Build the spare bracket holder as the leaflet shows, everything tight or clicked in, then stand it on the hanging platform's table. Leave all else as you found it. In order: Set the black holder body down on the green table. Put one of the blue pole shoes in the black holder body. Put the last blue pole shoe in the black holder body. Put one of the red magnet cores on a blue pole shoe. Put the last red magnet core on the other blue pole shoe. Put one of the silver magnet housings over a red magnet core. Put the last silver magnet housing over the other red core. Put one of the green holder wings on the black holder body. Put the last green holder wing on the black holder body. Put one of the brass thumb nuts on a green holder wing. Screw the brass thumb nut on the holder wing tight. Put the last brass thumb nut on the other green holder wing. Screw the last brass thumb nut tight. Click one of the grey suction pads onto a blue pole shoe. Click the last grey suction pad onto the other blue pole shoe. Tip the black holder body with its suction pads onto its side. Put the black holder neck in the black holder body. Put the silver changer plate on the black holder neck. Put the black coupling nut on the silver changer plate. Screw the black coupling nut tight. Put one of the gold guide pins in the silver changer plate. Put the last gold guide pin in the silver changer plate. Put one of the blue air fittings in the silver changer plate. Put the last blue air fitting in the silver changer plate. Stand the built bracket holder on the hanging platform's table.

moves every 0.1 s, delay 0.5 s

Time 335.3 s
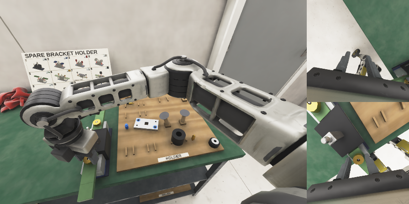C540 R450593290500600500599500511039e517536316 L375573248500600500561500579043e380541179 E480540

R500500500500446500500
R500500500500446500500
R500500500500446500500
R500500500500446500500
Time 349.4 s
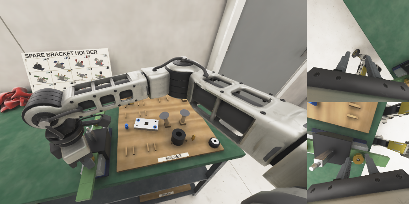C540 R450594290500600500565500424039e517537316 L375573248500600500561500579043e380541179 E480540

R500500500500446500500
R500500500500446500500
R500500500500446500500
R500499500500446500500
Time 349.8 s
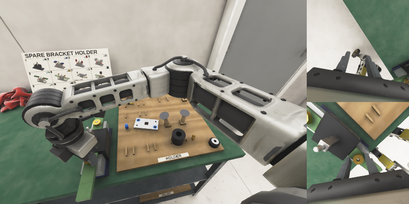C540 R450594290500600500598500479039e517536316 L375573248500600500561500579043e380541179 E480540

R500499500500447500500
R500500500500447501500
R500501499500446501500
R500500500500446500500
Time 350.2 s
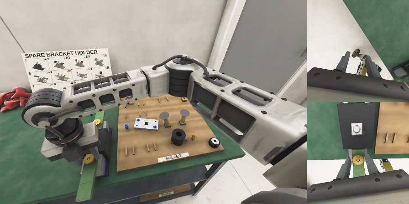C540 R450594290500600500575500566039e517535316 L375573248500600500561500579043e380541179 E480540

R500500500500446500500
R500500500500446500500
R500500500500446500500
R500500500500446500500
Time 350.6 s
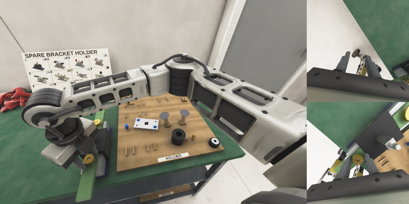C540 R450594290500600500503500600039e517535316 L375573248500600500561500579043e380541179 E480540

R500500500500446500500
R500500500500446500500
R500500500500447500500
R500500500500447500500
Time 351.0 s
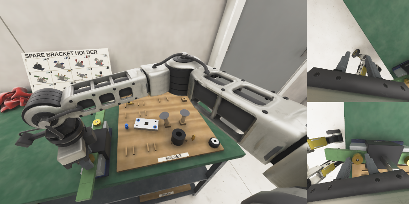C540 R450594290500600500429500570039e517534316 L375573248500600500561500579043e380541179 E480540

R500500500500446500500
R500500500500446500500
R500500500500446500500
R500500500500446500500
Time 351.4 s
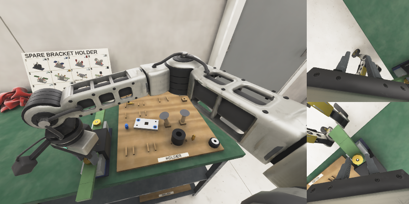C540 R450594290500600500400500496039e517534316 L375573248500600500561500579043e380541179 E480540

R500500500500446500500
R500500500500446500500
R500500500500447500500
R500500500500463500500
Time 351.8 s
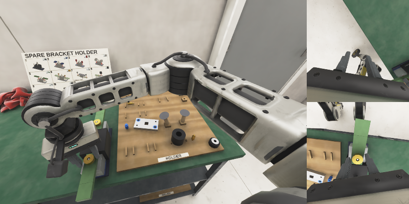C540 R450594290500600500428500431039e517534316 L375573248500600500561500579043e380541179 E480540

R500500500500485500500
R500500500500497500500
hold
R500500500500500500481
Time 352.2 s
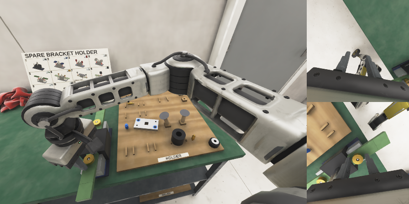C540 R450594290500600500508500400039e517534316 L375573248500600500561500579043e380541179 E480540

hold
hold
hold
R500500500500501500500
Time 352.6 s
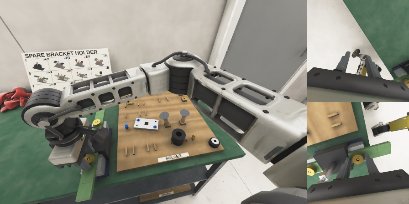C540 R450594290500600500515500401039e517533316 L375573248500600500561500579043e380541179 E480540

R500500500500517500500
R500500500500538500500
R500500500500550500500
R500500500500553500500
R500500500500554499500
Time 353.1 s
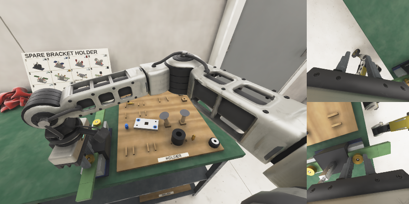C540 R450594290500600500511500401029e517534316 L375573248500600500561500579043e380541179 E480540

R500500500500554499500
R500500500500554500500
R500500500500554500500
R499500500500554500500
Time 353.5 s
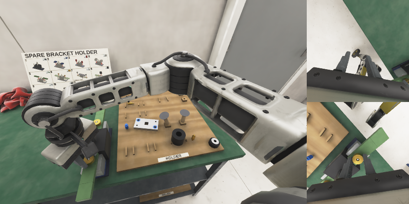C540 R450594290500600500449500414029e517534316 L375573248500600500561500579043e380541179 E480540

R499500500500554500500
R499500500500554500500
R499500500500554499500
R499500500500554499500
